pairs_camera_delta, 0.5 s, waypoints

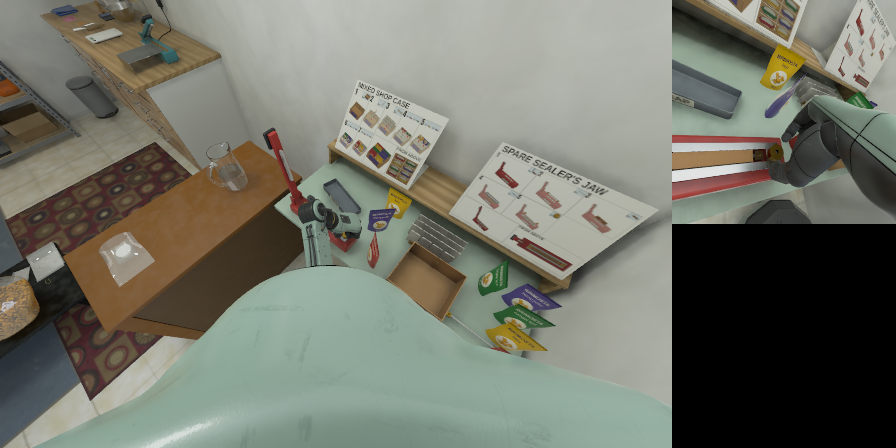R 42 38 907, 0 51 86, 96 -23 14, 26, tips 19 25 149, 20 87 150, 8 52 90, -13 48 80. Camera 1644, 0 -51 -86

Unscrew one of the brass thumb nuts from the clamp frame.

position x=+0 y=+5 z=+10 rotation rx=-0.2 ry=+0.4 rz=+0.7 grip=-4 thumb thumb_x=+0 thumb_y=+4 thumb_z=+0 index index_x=+0 index_y=-2 index_z=+0 middle middle_x=+0 middle_y=+0 middle_z=+0 ring ring_x=+0 ring_y=+1 ring_z=+0
